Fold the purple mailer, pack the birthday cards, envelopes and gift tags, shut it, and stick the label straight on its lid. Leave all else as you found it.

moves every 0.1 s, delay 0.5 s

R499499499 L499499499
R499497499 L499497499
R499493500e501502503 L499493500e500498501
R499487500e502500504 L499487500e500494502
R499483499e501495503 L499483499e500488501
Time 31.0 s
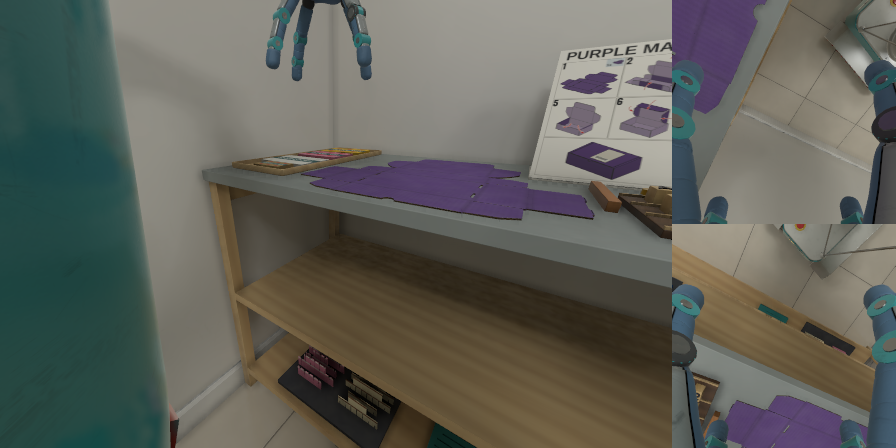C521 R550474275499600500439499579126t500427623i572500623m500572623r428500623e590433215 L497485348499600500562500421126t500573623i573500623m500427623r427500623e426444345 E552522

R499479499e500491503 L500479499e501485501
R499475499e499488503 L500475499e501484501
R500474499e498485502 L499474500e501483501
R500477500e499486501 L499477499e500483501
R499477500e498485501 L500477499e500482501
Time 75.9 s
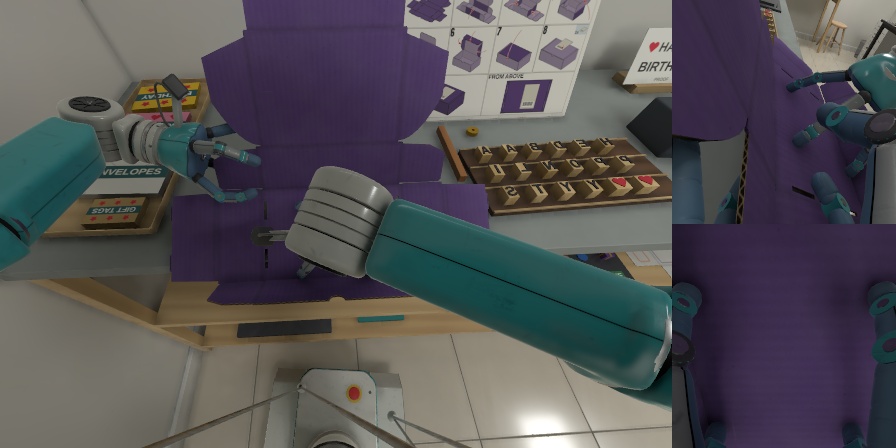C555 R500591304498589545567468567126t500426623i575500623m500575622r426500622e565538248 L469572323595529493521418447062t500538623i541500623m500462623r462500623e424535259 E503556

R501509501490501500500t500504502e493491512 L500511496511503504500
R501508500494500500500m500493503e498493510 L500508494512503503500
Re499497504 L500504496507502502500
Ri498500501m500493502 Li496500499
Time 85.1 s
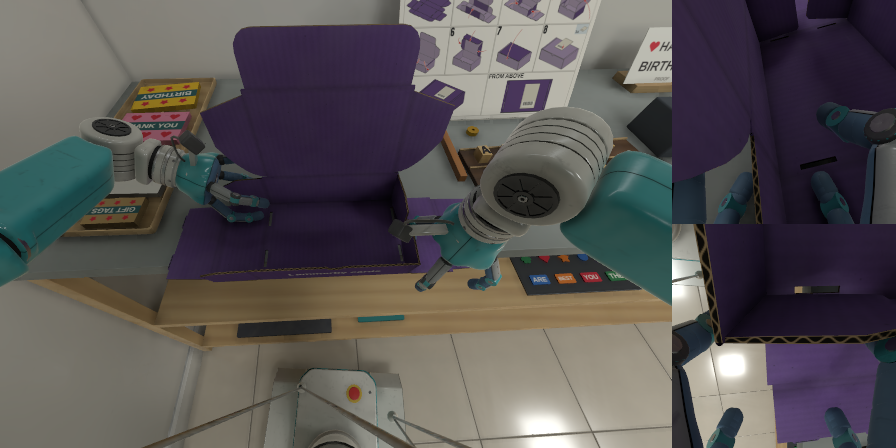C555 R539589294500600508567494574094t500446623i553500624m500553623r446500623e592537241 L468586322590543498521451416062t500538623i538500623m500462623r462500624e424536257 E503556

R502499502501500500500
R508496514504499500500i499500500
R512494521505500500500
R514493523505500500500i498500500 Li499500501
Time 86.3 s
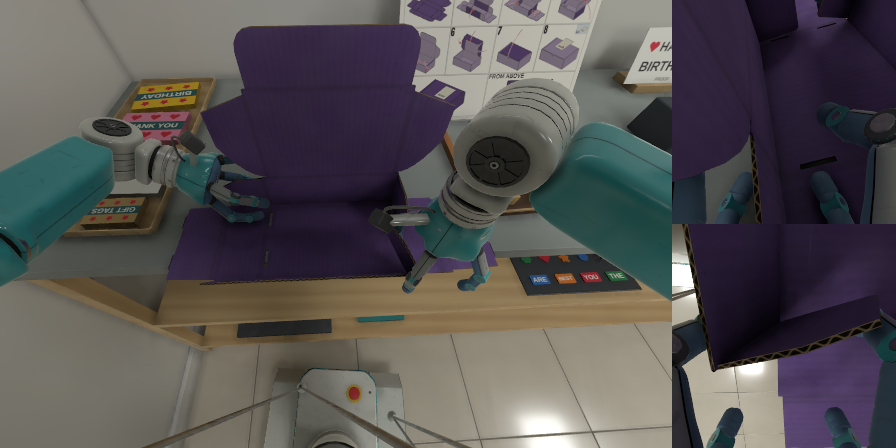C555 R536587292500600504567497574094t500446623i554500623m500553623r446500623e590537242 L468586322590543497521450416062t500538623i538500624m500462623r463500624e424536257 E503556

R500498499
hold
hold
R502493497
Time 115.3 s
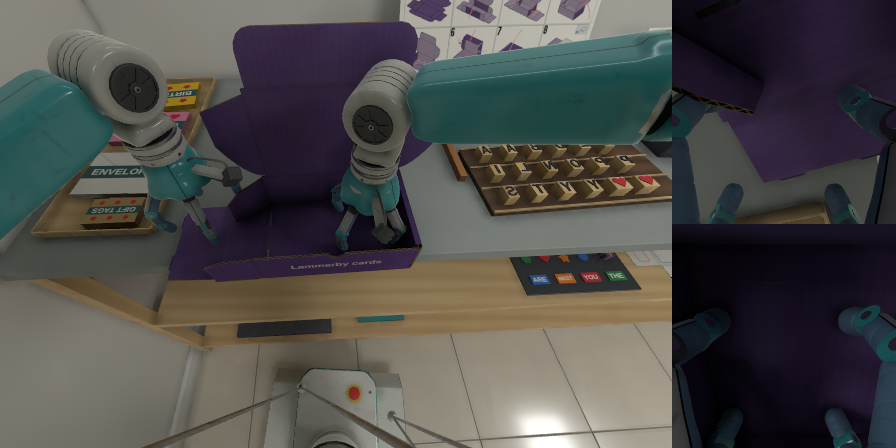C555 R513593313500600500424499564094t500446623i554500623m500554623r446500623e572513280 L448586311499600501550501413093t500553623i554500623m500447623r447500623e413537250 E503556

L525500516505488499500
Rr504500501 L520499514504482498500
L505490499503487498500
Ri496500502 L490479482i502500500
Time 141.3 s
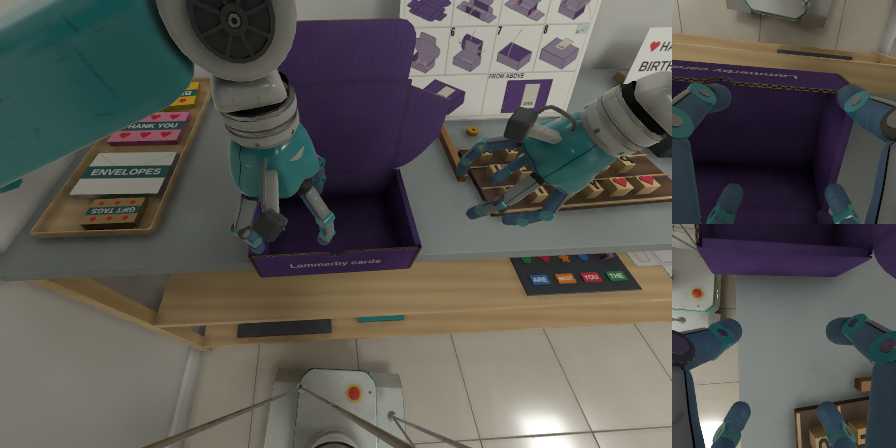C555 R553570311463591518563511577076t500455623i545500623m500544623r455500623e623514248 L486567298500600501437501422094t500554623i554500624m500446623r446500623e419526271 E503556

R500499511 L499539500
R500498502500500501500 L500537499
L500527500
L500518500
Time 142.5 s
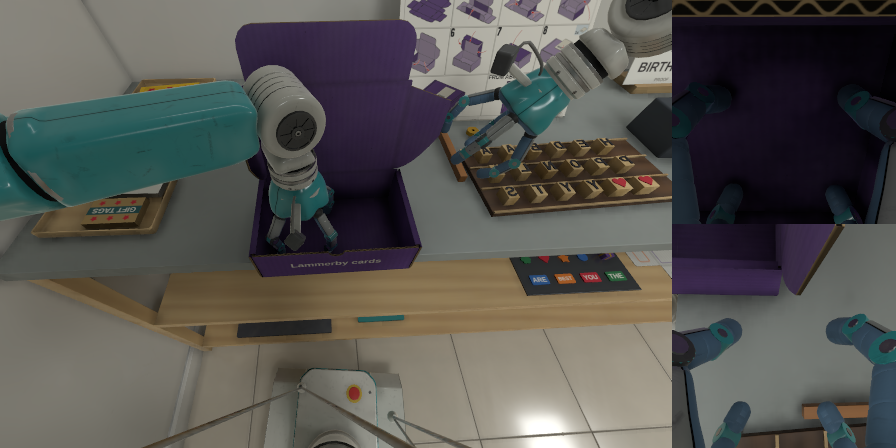C555 R551569332447585505556531577076t500455623i545500623m500544623r455500623e611513266 L487593310500600500435501424094t500554623i553500622m500446623r445500623e427526273 E503556

R480502479513504495500 Lt500499500
R475501484513503494500i499500500
R471500492514504493500 Li502500502m500500501
R469500500514504492500 Lr503500502
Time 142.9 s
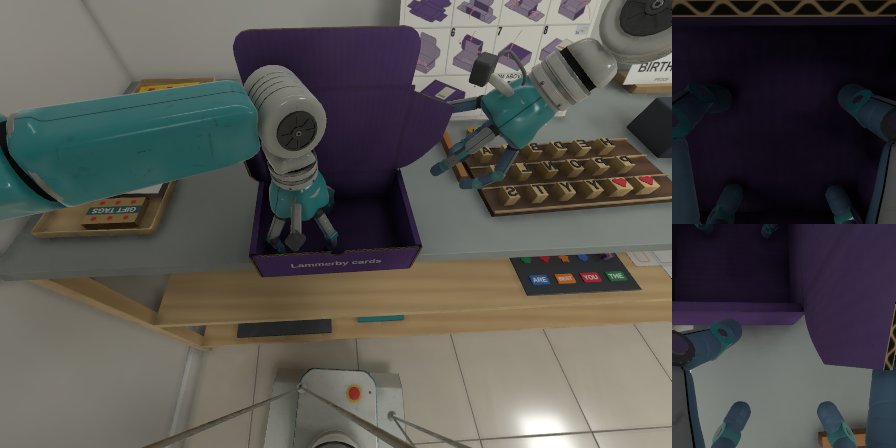C555 R543568323447584511558526578076t500455623i546500623m500544623r455500623e612515261 L487593310500600500435500424094t500554623i553500622m500446623r445500623e427526272 E503556

R470500509512503492500i504500500 Lt500499501
R473500518510503492500 Li503500502
R480499524508503492500i505500500
R487499524506502493500 Li503500501r503500501
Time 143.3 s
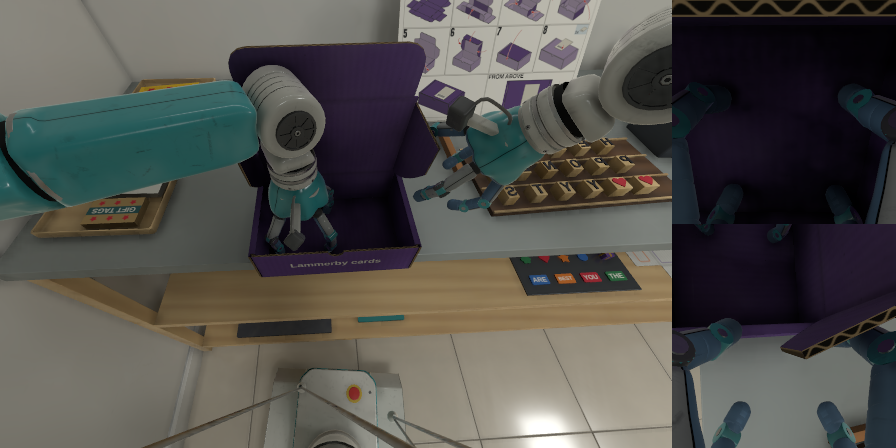C555 R535569315455584531564506577076t500455623i542500623m500544623r455500623e614521252 L487593310500600500435500424094t500554623i553500622m500446623r445500623e426526272 E503556

R494499517503501496500i506500501
R500500505i507500501 Lt500500499
R509500488498500499500e510499495 Li503500501
R517500474496500499500i507500500e521499486 Lm500500499
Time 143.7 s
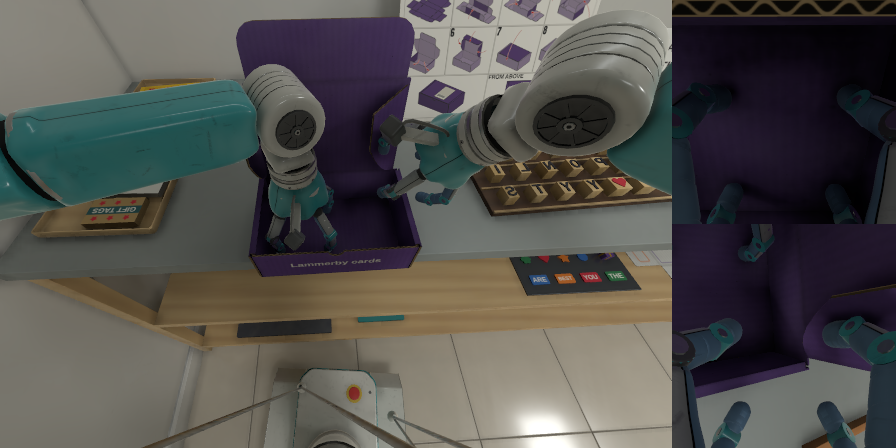C555 R524569320467582547568486572076t500455623i542500623m500544623r455500623e603527253 L487593310500600500435500424094t500554624i553500623m500446624r446500623e427526273 E503556

R522501467495500499500i505500500 Li503500501
R522502467495500500500i503500500 Li503500501
R514501480497499500500i501500500
R505500494i497500500
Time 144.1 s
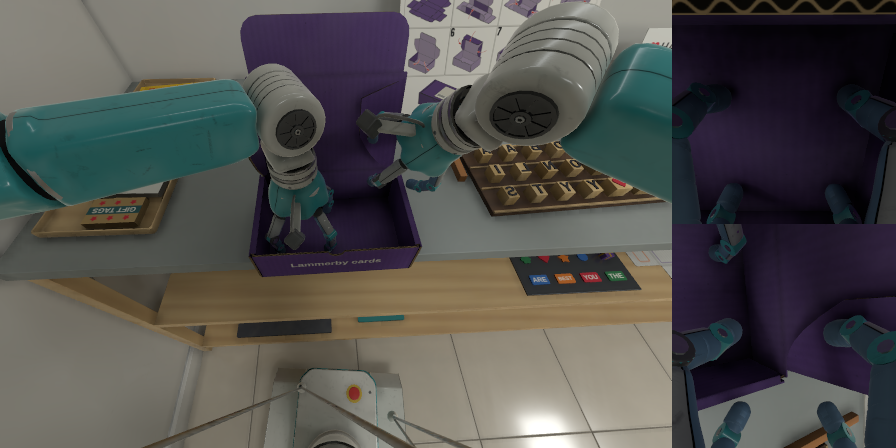C555 R523569324471581551568480571076t500455623i544500623m500544623r455500623e597528257 L487593310500600500435500424094t500553623i553500623m500446624r446500623e427526273 E503556

Ri496500500
hold
hold
hold
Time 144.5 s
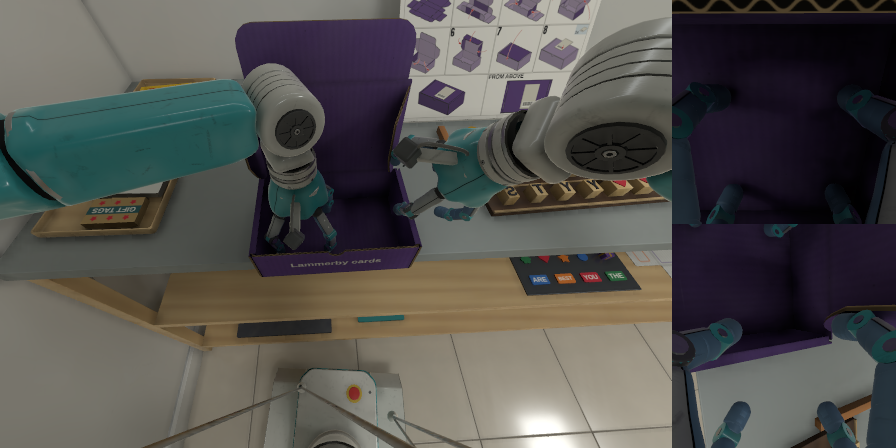C555 R531569310472585545568484572076t500455623i550500623m500544623r455500623e606528249 L487593310500600500435500424094t500554623i554500623m500446623r446500623e427526273 E503556

hold
hold
hold
R516493491494500499500t500492500i508500499m500509500r491500500 Li503500500r502500500
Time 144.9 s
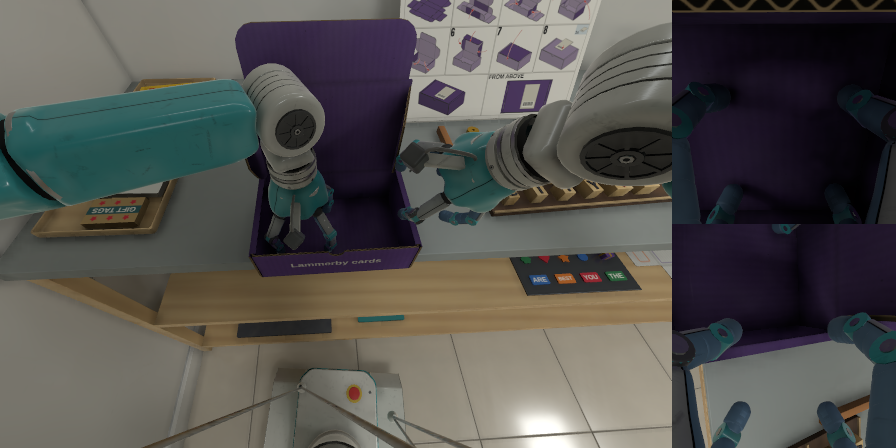C555 R532569310472585545567484572076t500455623i546500623m500544623r455500623e608527248 L487593310500600500435500424094t500554623i554500623m500446623r446500623e427526273 E503556

R533487482489499499500t500491500i510500499 L499509498
R543488487487499499500i507500500e535475497 L500502498
R546493499486499499500 L501494499501499501500i503500501r502500501
R547496510486498499500 L506492504507500501500
R544499515487498499500 L512493509513500501500i499500500r499500500
R536501515490499499500 L516495511515501501500i497500500
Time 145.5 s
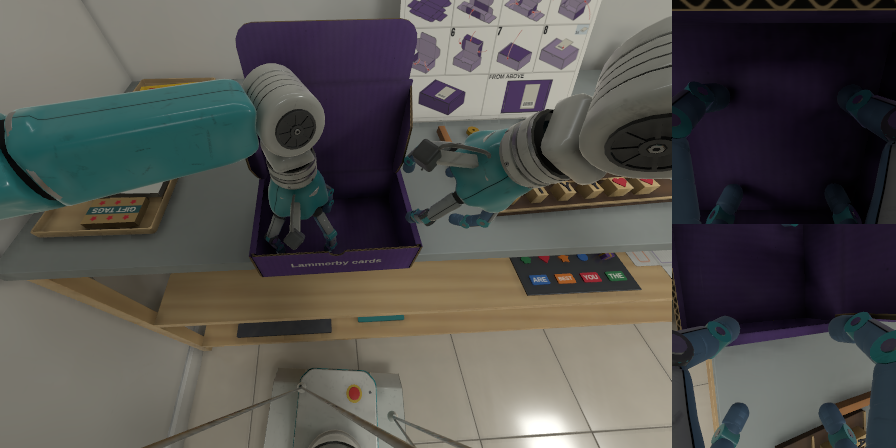C555 R536567307472587540567488573084t500451623i549500623m500549623r451500623e610526248 L487593310500600500435501424094t500554623i554500623m500446623r447500623e427526272 E503556

R525501513493499500500 L515497513514501501500
R513501507496500500500 L508498517509500501500r499500500
L502498521504500500500i499500500
L498499524501501500500
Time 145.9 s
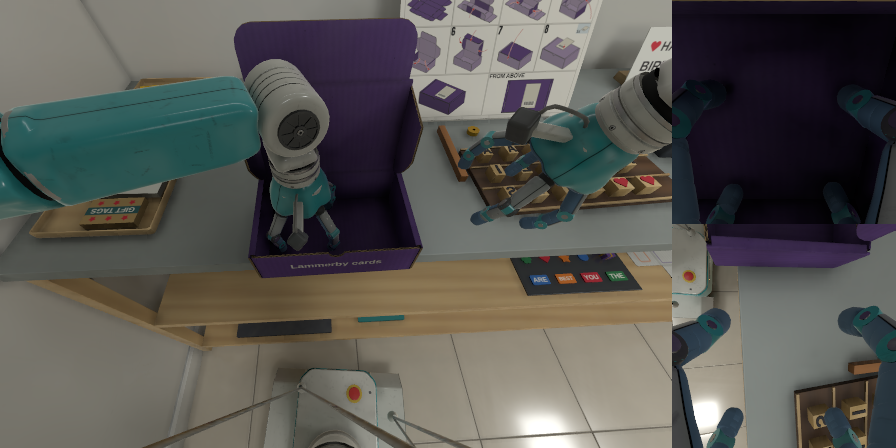C555 R556565307473594521565502576093t500446623i554500623m500553623r447500623e623515247 L488591311499600507435505424094t500554623i557500623m500446623r448500623e427526272 E503556

L498499522i499500500
L499499518
L499498512
L500495502i499500500
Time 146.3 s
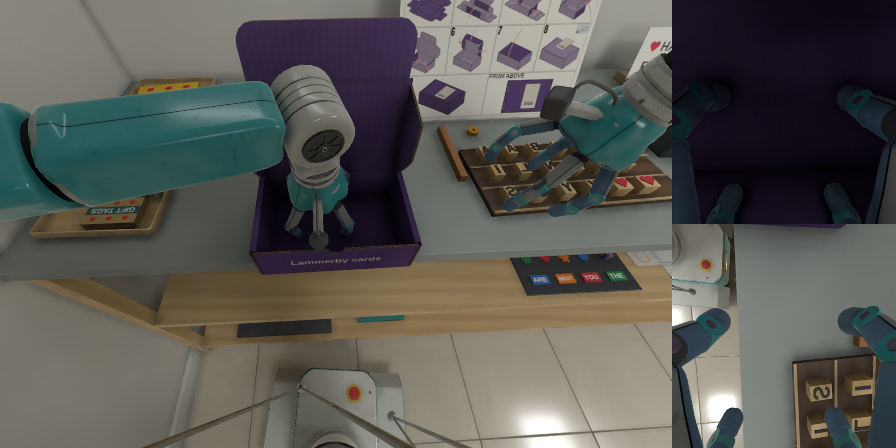C555 R565566311473595512565508576093t500446623i554500623m500553623r447500623e626510250 L493590318498597523434516427094t500553623i555500623m500446623r447500623e431526273 E503556

L501488492499500500500
L505472484493500500500
L509458481487500499500
L511453478485500499500e502488512
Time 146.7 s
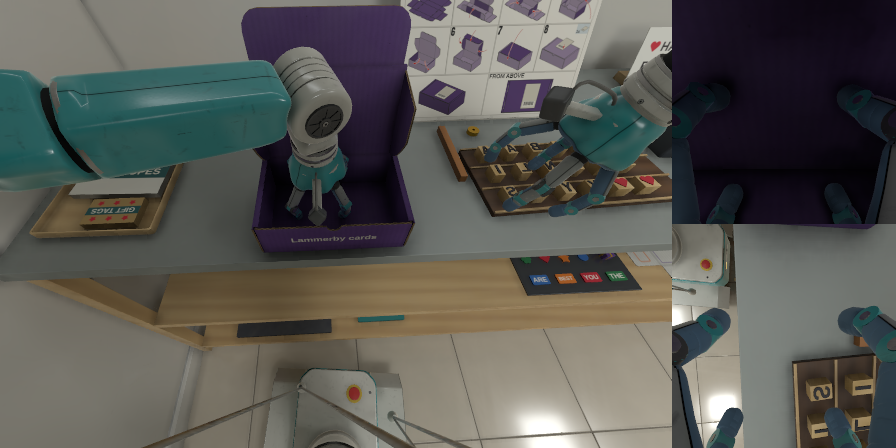C555 R565566311473595513565508576093t500446623i554500623m500553623r447500623e626510250 L492591327498597523433516427094t500553623i554500623m500446623r447500623e434522276 E503556

L509456473487500499500
L501466464492500500500
L492477457
L476488462
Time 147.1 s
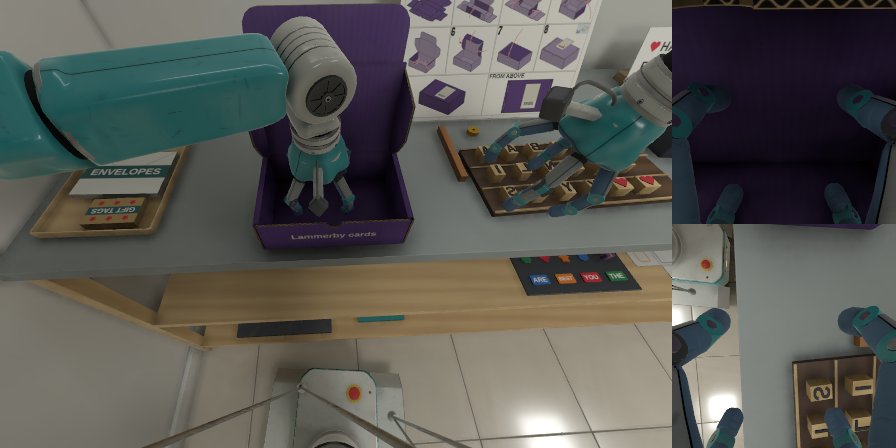C555 R565566311473595513565508576093t500446623i554500623m500553623r447500623e626510250 L494582323499599516433511426094t500553623i553500623m500446623r447500623e433522278 E503556

L462494471e456503492
L452498477e445492497
L451499480e445489495
L460499483e457493490
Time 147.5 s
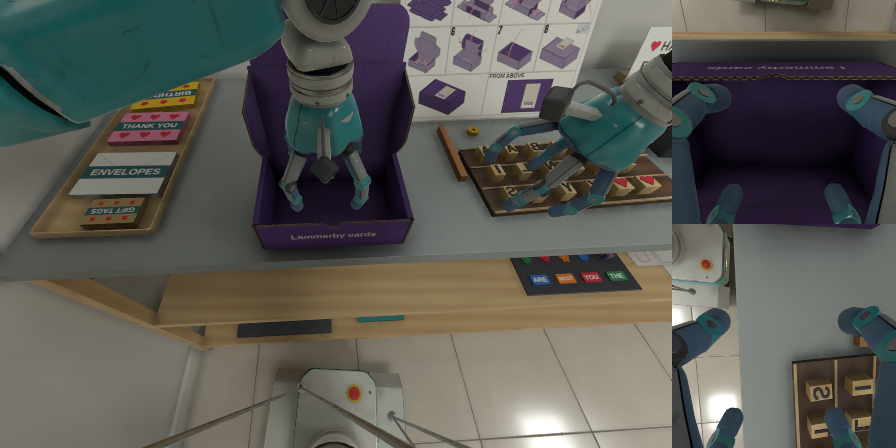C555 R565566311473595513565508576093t500446623i554500623m500553623r447500623e626510250 L496566310500600501433501425094t500553623i553500623m500446623r447500623e432519280 E503556

L471499487
L485499494
R500499500
hold
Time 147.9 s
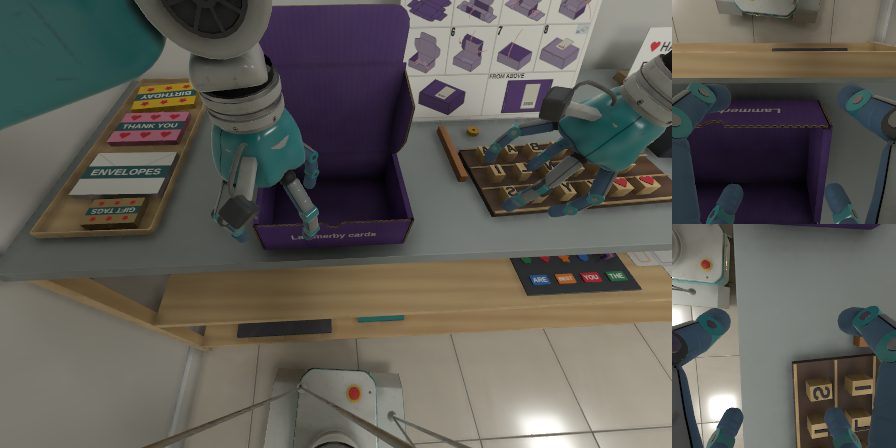C555 R565566311473595513565508576093t500446623i554500623m500553623r447500623e626510250 L479564297500600501434501425094t500553623i553500623m500446623r447500623e414521276 E503556

hold
hold
hold
R500498498 L500498499
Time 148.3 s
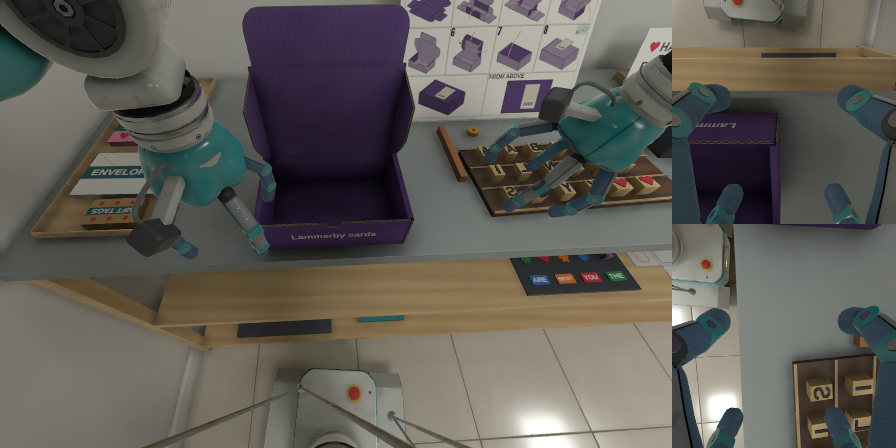C555 R565566311473595513565508576093t500446623i554500623m500553623r447500623e626510250 L469564293500600501433500425094t500553623i553500623m500446623r447500623e401519272 E503556

L500498498
hold
L500499499
hold
hold
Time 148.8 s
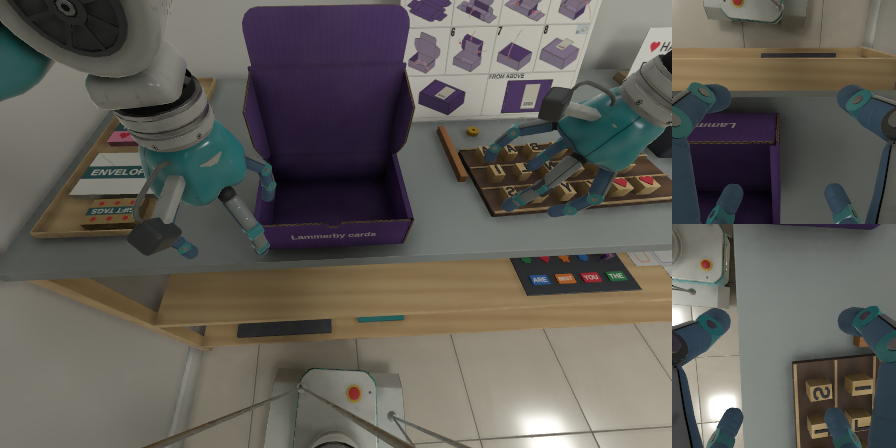C555 R565566311473595513565508576093t500446623i554500623m500553623r447500623e626510250 L469564293500600501433500425094t500553623i553500623m500446623r447500623e401519272 E503556

Lt500501501i503500500m500499501r497500500
Lt500506501i510500500m500494501r486500499
Lt500512501i528500495m500488501r474500496
Lt500515500i537500487m500485500r466500489
Lt500510500i526500489m500487499r473500488
Lt500507499i515500491r483500489
Li507500495r491500493
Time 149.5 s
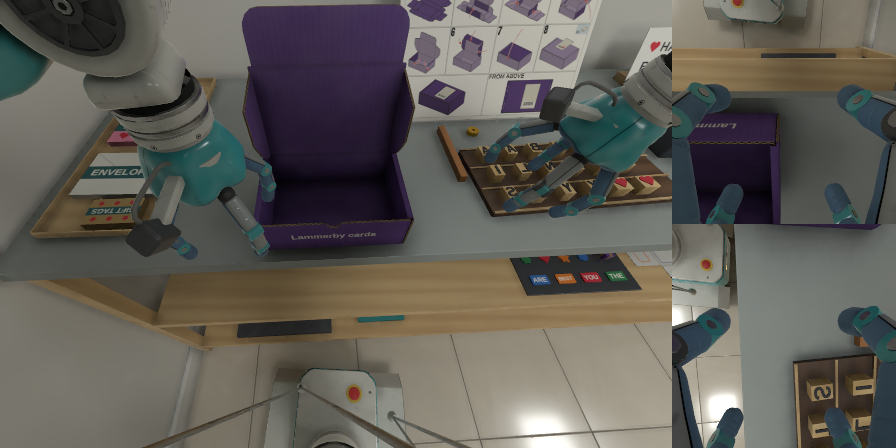C555 R565566311473595513565508576093t500446623i554500623m500553623r447500623e626510250 L469564293500600501433500425094t500554623i554500623m500446623r446500623e401519272 E503556

Li505500496
Lr498500498
L498486506503500498500t500494500m500506500
L494465519508499493500i501500499
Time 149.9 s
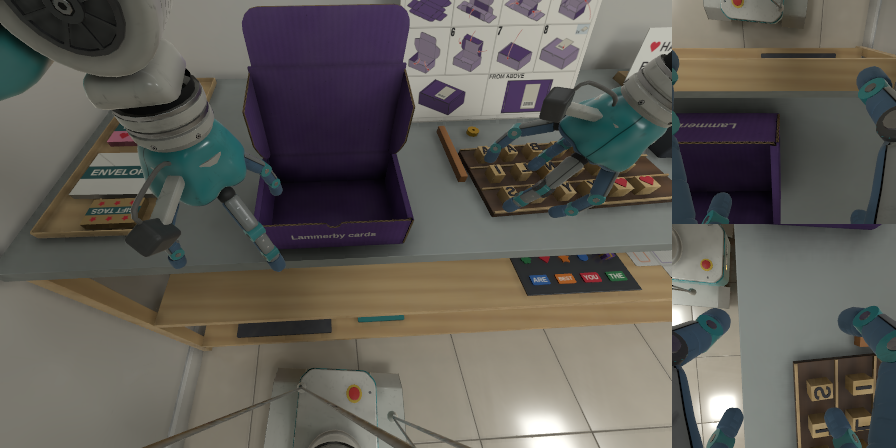C555 R565566311473595513565508576093t500446623i554500623m500553623r447500623e626510250 L469564293500600501433500425126t500569624i588500615m500430623r412500615e401519272 E503556

L491449529511498490500t500495500m500505500
L490445531512498490500t500496500m500504500
L491444531512498490500t500499501m500504501
R500499499 L491444531512498490500t500495501i497500503m500510502r503500503
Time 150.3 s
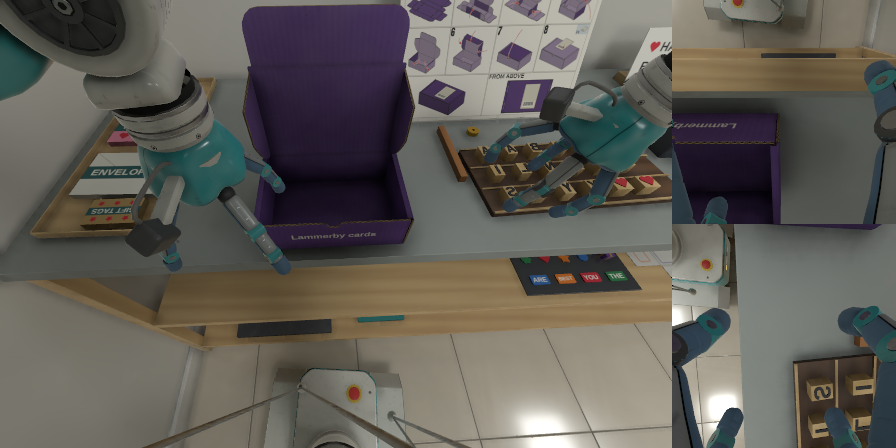C555 R565566311473595513565508576093t500446623i554500623m500553623r447500623e626510250 L469564293500600501433500425126t500573623i595500609m500427623r404500608e401519272 E503556

L491444531513498490500t500501500i500500501m500501500r500500501
L491445531513498490500t500497501i499500501m500506501r501500501
L492451527511498491500t500501499i501500499m500496499r499500499
L493462521509499493500m500497499
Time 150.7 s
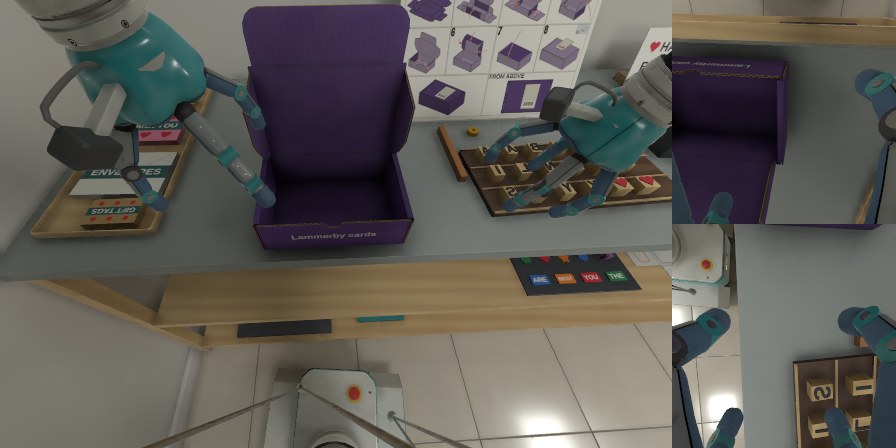C555 R565566311473595513565508576093t500446623i554500623m500553623r447500623e626510250 L466546304511598515436519425118t500565623i596500608m500434623r404500608e394511275 E503556

L496476513506499495500
L498489505
hold
hold
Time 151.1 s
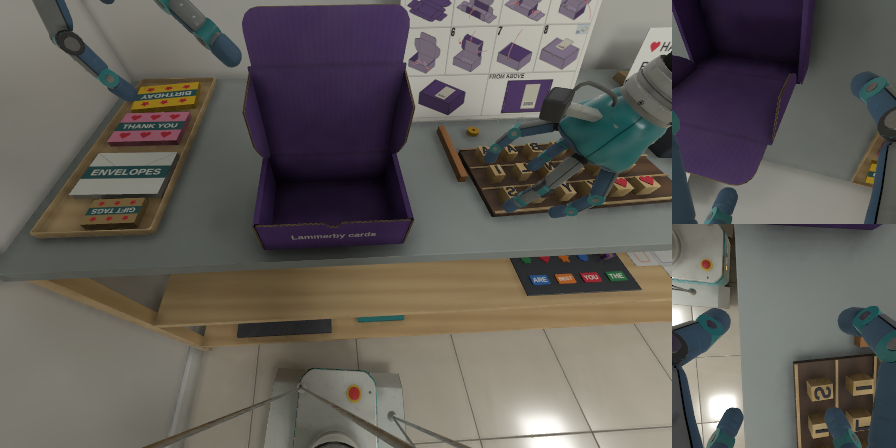C555 R565566311473595513565508576093t500446623i554500623m500553623r447500623e626510250 L463522318525591533443542429111t500564624i595500610m500439624r405500609e388502278 E503556

hold
Lr498500498
hold
hold
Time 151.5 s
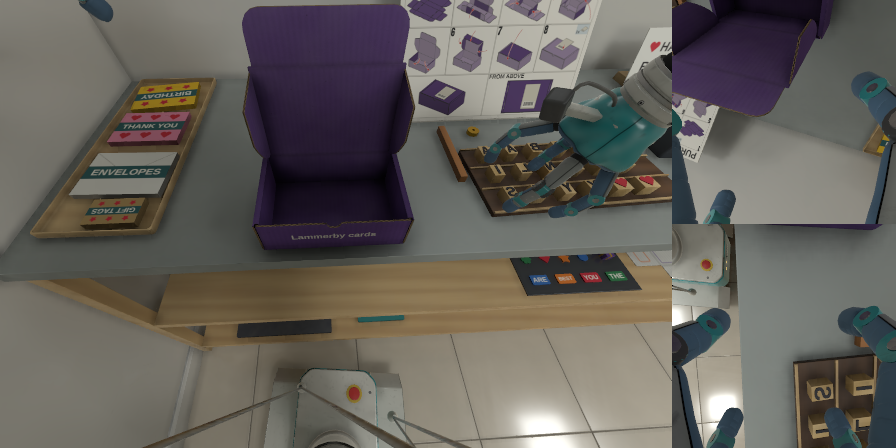C555 R565566311473595513565508576093t500446623i554500623m500553623r447500623e626510250 L461511325531586541448552432114t500564623i595500610m500437623r405500610e385498279 E503556

hold
B500500499
L500499499 B500500495
B499500489
B498500481
B498499474
L501498498 B497499469
R501499499 B497498464
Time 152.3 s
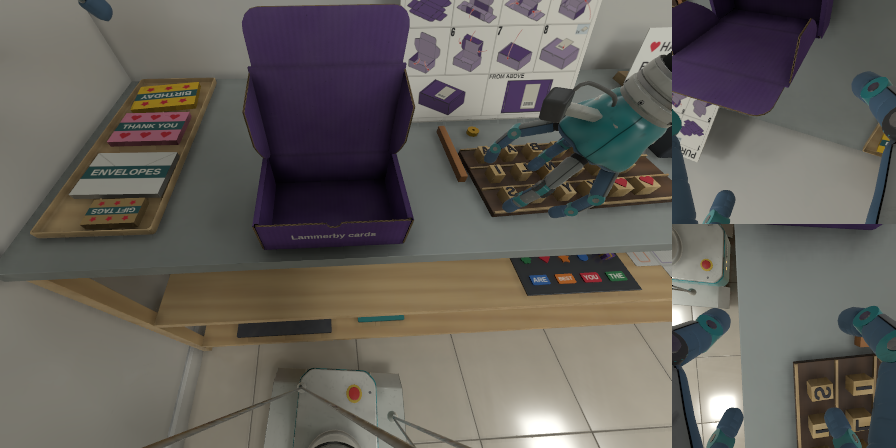C555 R565566311473595513565508576093t500446623i554500623m500553623r447500623e626510250 L461511325531586542448552432114t500564623i595500610m500437623r406500610e385498279 E503556

B496497459
B496496453
L500499499 B496494446
B495493441
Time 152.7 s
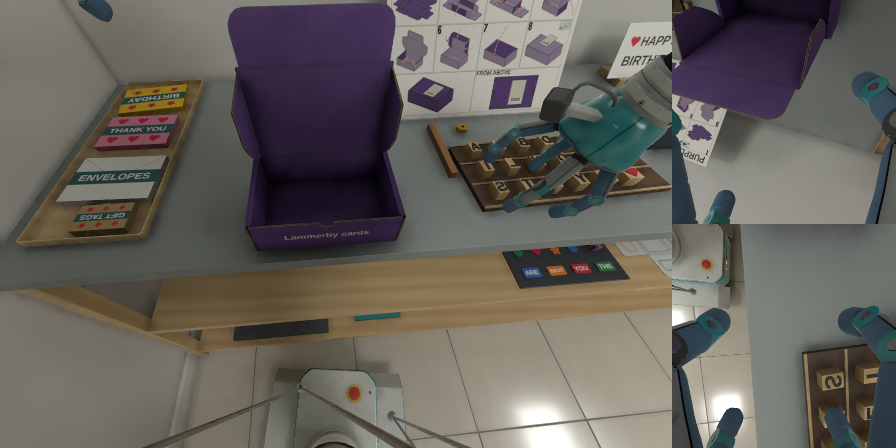C555 R565566311473595513565508576093t500446623i554500623m500553623r447500623e626510250 L461511325531586542448552432114t500564623i595500610m500437623r406500610e385498279 E503556

B494492435
L500499500500501500500 B494490428
R501499499 B495488423
L501499500 B495486419
